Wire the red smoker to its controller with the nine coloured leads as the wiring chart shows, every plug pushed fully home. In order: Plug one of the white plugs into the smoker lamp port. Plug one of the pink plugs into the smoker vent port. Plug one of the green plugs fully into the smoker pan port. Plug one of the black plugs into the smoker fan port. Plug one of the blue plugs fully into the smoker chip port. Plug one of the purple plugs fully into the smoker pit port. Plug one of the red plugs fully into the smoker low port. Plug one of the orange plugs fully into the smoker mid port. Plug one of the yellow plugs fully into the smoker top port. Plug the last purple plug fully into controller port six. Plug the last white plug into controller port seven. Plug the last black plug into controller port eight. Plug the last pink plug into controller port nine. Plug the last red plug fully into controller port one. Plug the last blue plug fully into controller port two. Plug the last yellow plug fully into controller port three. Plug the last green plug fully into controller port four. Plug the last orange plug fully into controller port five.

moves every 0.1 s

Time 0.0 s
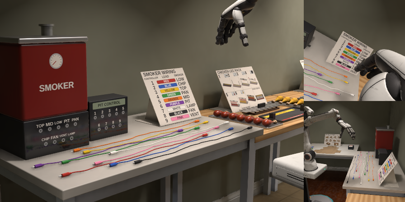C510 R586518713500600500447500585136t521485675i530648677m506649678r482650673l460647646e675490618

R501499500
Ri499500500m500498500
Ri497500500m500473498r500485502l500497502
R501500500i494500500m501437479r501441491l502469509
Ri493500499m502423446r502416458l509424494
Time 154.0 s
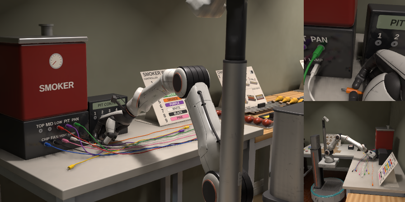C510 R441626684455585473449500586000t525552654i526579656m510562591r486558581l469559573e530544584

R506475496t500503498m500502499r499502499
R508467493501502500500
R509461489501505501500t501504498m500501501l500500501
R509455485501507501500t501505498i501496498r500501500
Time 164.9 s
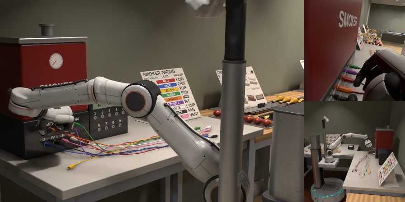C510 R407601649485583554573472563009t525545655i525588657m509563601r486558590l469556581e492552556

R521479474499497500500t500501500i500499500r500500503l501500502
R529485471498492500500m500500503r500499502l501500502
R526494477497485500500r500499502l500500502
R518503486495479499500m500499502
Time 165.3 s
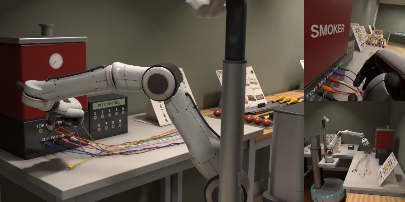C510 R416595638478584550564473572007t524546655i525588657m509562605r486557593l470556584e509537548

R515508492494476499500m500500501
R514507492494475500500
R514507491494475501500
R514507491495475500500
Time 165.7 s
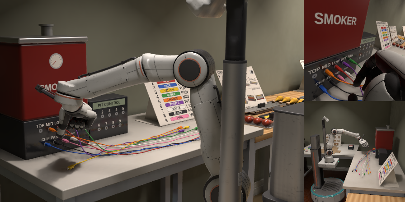C510 R420599633463587533532479592007t524546655i525588657m509562605r486557594l469556584e530528543

R514507492495475500500
R512506493495476500500
R511505494495478501500
R510504495496480501500
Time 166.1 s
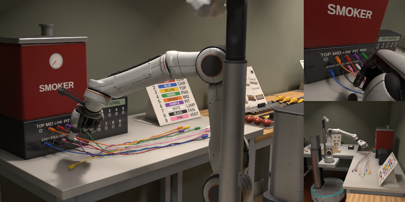C510 R425603628455589512497486599007t524546655i525588657m509562605r486557594l469556584e544526538

R509503497496483500500
R507502498497486500500
R505502498498488501500
R505502499498489501500
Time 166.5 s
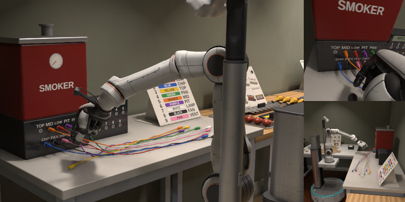C510 R427605625454589497475490596007t524546655i525588657m509562605r486557594l469556584e548525537

R505502499498490500500
R505503498498489500500
R505503498498489500500
R506503498498489500500
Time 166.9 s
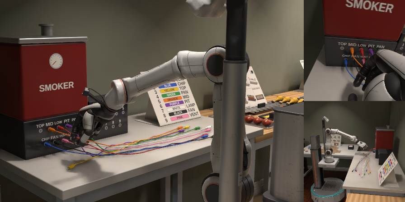C510 R429607624455589487459492591007t524546655i525588657m509562605r486557594l469556584e548525537

R505503497497489500500
R505504497497488500500
R506505496497485500500
R507506495496482501500
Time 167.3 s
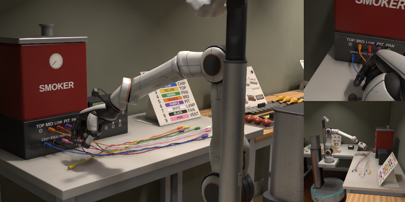C510 R432609621459588476442496582007t524546655i525588657m509562605r486557594l469556584e546525540

R506509495495479501500
R504514494495477500500
R499520497496481500500
R493526501497489501500
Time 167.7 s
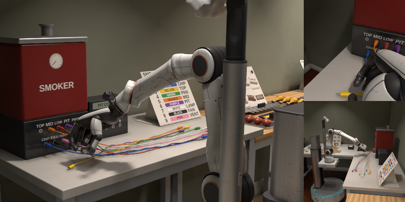C510 R433614618469586460420499560007t524546655i525588657m509562605r486557594l469556584e540527550

R491524503498495501500
R494516502
R497508501
hold
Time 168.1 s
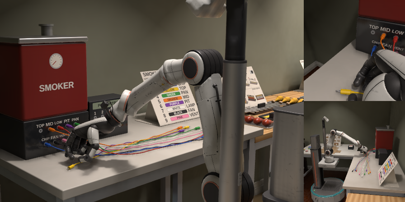C510 R430622619470585457417500556007t524546655i525588657m509562605r486557594l469556584e535530556

hold
R501499500
Rt500499500i500500499
R501499499500501500500t500498500i500501500
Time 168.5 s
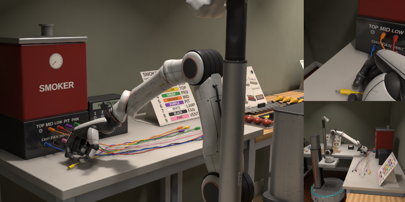C510 R430623620470585457418500557008t524546655i525588656m509562605r486557594l469556584e535530556

R501499498500503500500i500501500
R500499496500505500500t500499500
R500499494500508500500
R499498493501510500500
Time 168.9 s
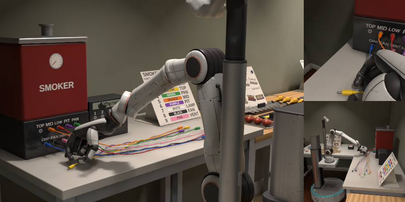C510 R429622618466585460424500565010t524544655i525589657m509562605r486557594l469556584e537529553

R499498493501511500500
R500499494500509500500
R500499495500505500500
R500499498501503500500
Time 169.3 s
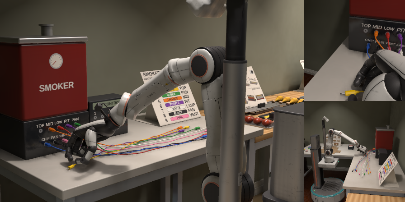C510 R428622616462585464431500573010t524544655i525589657m509562605r486557594l469556584e540527548

hold
R501499499500500500500
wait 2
R500500500
R499502501500499500500
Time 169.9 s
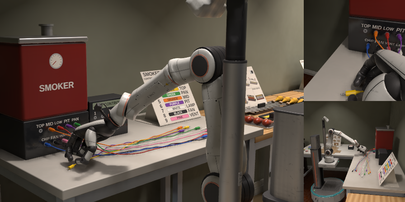C510 R428622616462585465432500573010t524544655i525589657m509562605r486557594l469556584e540527547

R497505501
R495508502500499500500
R495510501
R497509501
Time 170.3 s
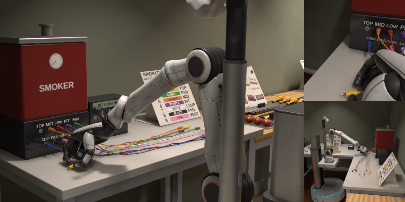C510 R426626617463585464431500572010t524544655i525589657m509562605r486557594l469556584e537528550

R499506500
R500504500
hold
hold
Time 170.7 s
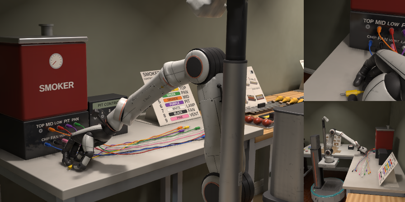C510 R426627617462585464431500572009t525544654i525588656m509562605r486557594l469556584e537528551

Rt500503500i500497500
Rt499505500i500495500
R501501500
R501500499i500496500
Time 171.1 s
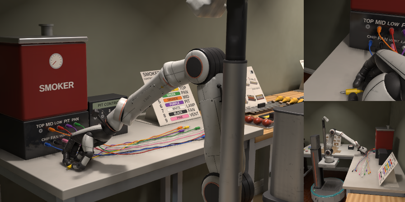C510 R426627617462585464431500572003t525548654i525584656m509562605r486557594l469556584e537528551

Rt499502500i500496500
Rt500502500i501495500
Rt500503500
Rt500499500i499500500
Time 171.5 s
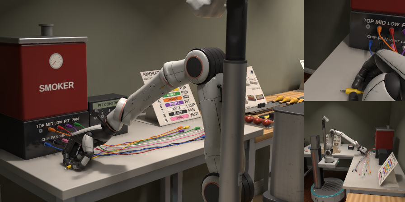C510 R426627617462585464431500572000t525550654i526580657m509562605r486557594l469556584e537528551

Rt500502499i500498499m500500499r500500499l501500499
Rt500505498i501495497m500499495r500500496l501501496
R501499500t500507497i501493496
Ri501494497m500500495r500500496l501501496
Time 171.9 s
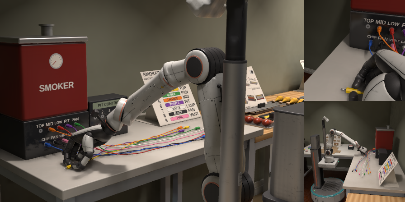C510 R426627617462585464431500572000t525551654i526579655m509561601r486557590l470557581e537528551

Rt500506498i501495498m500500495r500500496l501501497
Rt500504499i500498500r500500496l501501497
Rt500503499m500500496r500501496l500501497
R501498500m500500496r500501496l500500497
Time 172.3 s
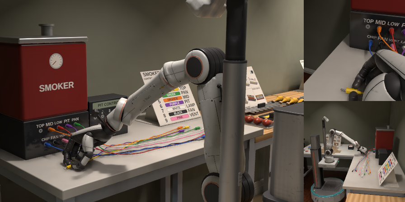C510 R426627617462585464431500572000t525551654i526579656m509562595r486558585l470558577e537528551

R501495500m500501496r500501496l500501497
R500490500m500501497r500501497
R499482501
R497474503500501500500t500504499i501497499m500501499r499502499
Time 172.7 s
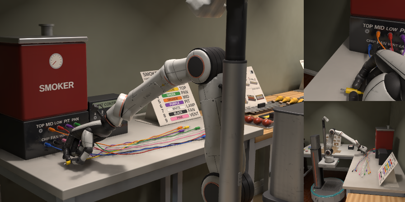C510 R425622617462585464431500572000t525551654i526579656m509563592r486559582l470559574e538528550

R494465506501504500500i501496499
R492461509501507500500t500505498i501495498m500501499r499502498l500500499
R493471508502511500500t500506497m500501498
R494483506503514500500i501494497l500500499
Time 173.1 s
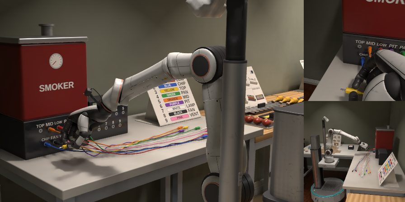C510 R422609621458586471441498581000t525551654i526579657m509564590r485560580l469559573e540527546

R494487504504516501500t501508497i501493497r500501499
R495491503503514500500t501508496i501493496l500501499
R497495502503512500500t501509496i501492496r500501499
R497497502503511500500
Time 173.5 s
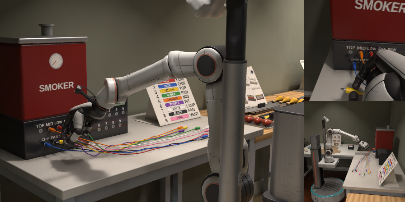C510 R420606624453587484459495591000t525552654i526578656m509564589r486561580l468560572e542526542

R497497501503511500500
R498497500503511500500
R498497501502511500500
R497497502502511499500
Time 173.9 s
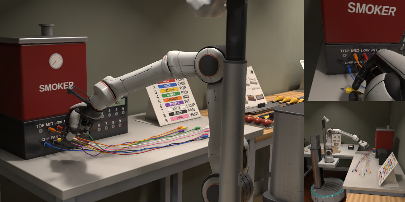C510 R418604625451587495475492597000t525552654i526578656m509564589r486561579l468560572e543526540

R496498502503512499500
R496498502503513500500
R496497502503517500500
R495496503504520499500
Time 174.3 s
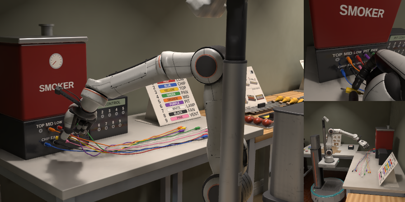C510 R416603627452587510498488599000t525552654i526578656m509564589r486561579l468560572e540526541

R492495505505522499500
R491495506505524499500
R492495505505525499500
R492495505506526499500
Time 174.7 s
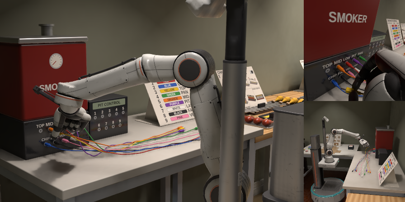C510 R413600631460586532533481592000t525552654i526578656m509564589r486561579l468560572e528529543

R491496506506526499500
R490497506505525499500
R491498506504524499500
R491500506504522499500
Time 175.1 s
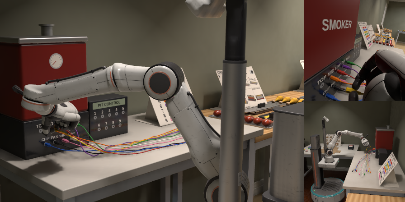C510 R409598635476583550564474573000t525552654i526578656m509564589r486561579l468560572e507538547

R490507508503516499500
R488514512502510500500
R491514512
R494510508500501500500
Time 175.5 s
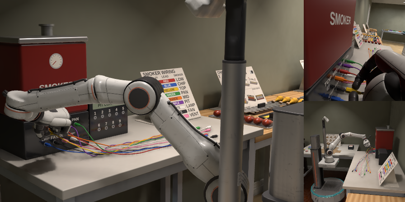C510 R404602640483582555573473563000t525552654i526578656m509564589r486561579l468560572e493549551

R499504503
R501501500t501507497i501495498m500500499
Rt501505498i501498500
Rm500500501l501499501
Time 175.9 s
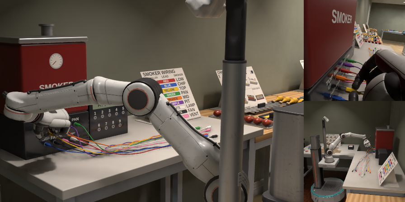C510 R404603640483582555573473563000t525552654i526579657m509564589r486561579l468560572e492550552

Ri500497499r500499501
Rt500504498m500499502
hold
hold
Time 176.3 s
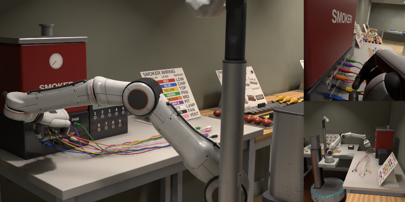C510 R404603640483582555573473563000t525552654i526579657m509563591r486560581l469559573e492550552

R500499501
R498499502500501500500
R495498505500502500500
R491498507500503500500
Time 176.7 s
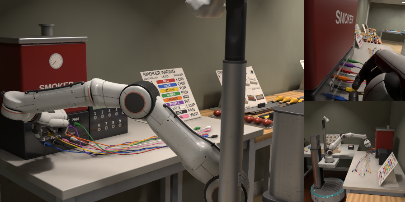C510 R402603642484582555574473562000t525552654i526579657m509563591r486560581l469559573e490553553

R491498508
R494499506t501505498i501495498
R497498505i501495497m500501499r500501499
R498499504t501504498i501496498
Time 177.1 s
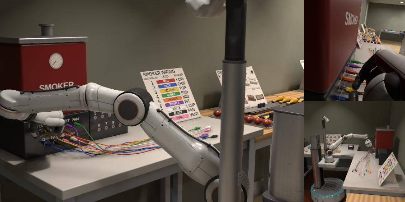C510 R399603644485582555574473561000t525552655i526579657m509564590r486561580l469559573e486558555

R499499503m500501500r499500500
R499498503501500501500m500500501r500500501
hold
hold
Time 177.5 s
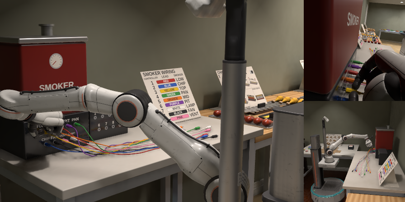C510 R398602645485582556575473561000t525552654i526579657m509564591r486561581l469559573e485559555

Rt501505498
Rt502506497i501495497m500500499r499500499
R501499501t502509496i501492496
R500499502t502513494i502489494
R499499503t502514493i502488493
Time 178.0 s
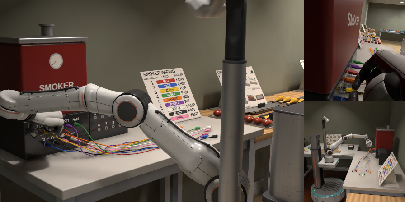C510 R398602645485582556575473561000t524552654i526579657m509564590r485561581l469559573e485560555

R499500504t503514493r500501499l500500499
R499500504m500500499
R499499503
R499498503
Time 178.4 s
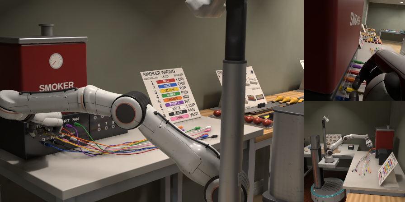C510 R397603646485582556575473561000t524552654i526579657m509564589r485561580l468559572e484561556

R500499503
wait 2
R501499501t503510496i502491496
R501499500t501503499i501497499
Rt500499500i500501500
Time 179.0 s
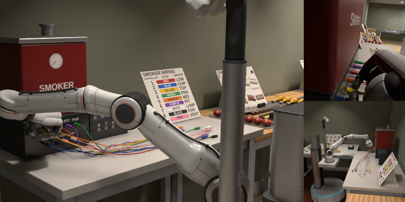C510 R397603646484581556575473561000t524552654i526579657m509564589r485561580l468559572e484561556

R502500499t500498500
R504501497t500497500i499502500
R506502495t500497500i499503500
R507502495
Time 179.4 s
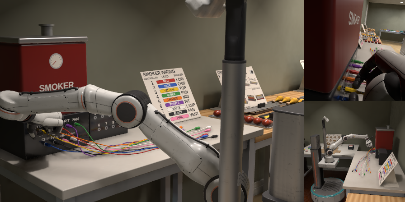C510 R398603645485581556575473561002t524549654i526581657m509564589r485561580l468559572e485560555

R506503495t500500499i500502500
Rt500501500m500500501r500500501l500500501
Ri500501500m500499507r500500504l500499502
Rm500497510r500497508l501497507
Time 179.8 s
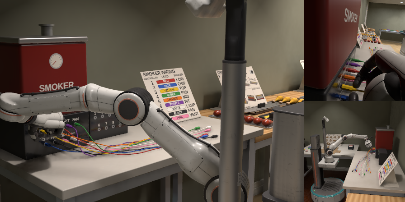C510 R399604644485581556575473561002t524549654i526583657m509563591r486561581l468559573e486558554

R502499500m500498511r500498505l501499504
Rt500503501i500497500m499500510r500497510l502498509
Rt501505500i501494499
Ri501494500
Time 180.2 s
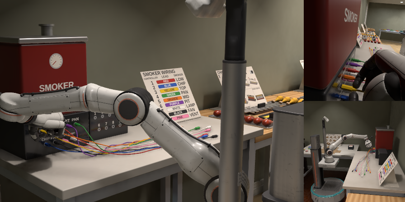C510 R399604644485581556575473561000t524552655i526581657m509562604r486557592l470555583e486558554

Rt500504500i500495500
Rt500499500i500499500m500500501
Rt501507496i501492495m500500498r500500498l500501499
Rt502515491i503484489m500500495r500500496l501501496
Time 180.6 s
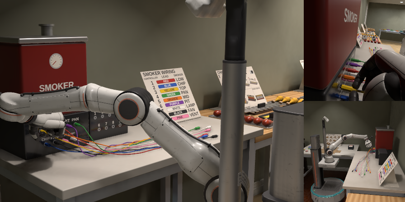C510 R399604644485582556575473561000t524554654i526579657m509562605r486557593l470555584e486558554

Rt504523487i505478485r500500496
Rt503518491i504483490m500500495r500500496l501501496
Rt502514494i502487494m500500496r500500496l501501497
Rt502509496i502491497m500500496r500501496l501501497
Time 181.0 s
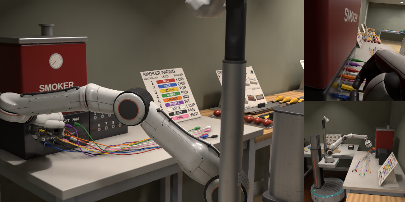C510 R399604644485582556575473561000t524555654i526577655m509562598r486557588l470557579e486558554

Ri502491496m500500496r500501496l500501497
Rt502510495i502490495m500500496r500501496l500501497
Rt502513494i502488494m500500496r500501496l500501497
R501499502t502515492i502486492m500500496r500501496l500501497
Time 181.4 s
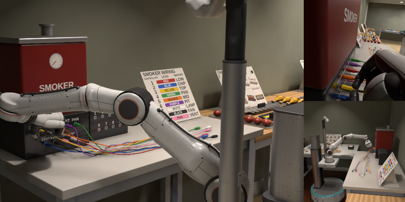C510 R399604644485582556575473561000t524555654i527577656m509562593r486558583l470558575e486558554

R500499503t503517491i503484491m500501497l500501497
R499499504t504519489i504482489m500502498r499502498
R498499504t504521489i504480488m500502498
R497499505t504522488i504479487r499502499
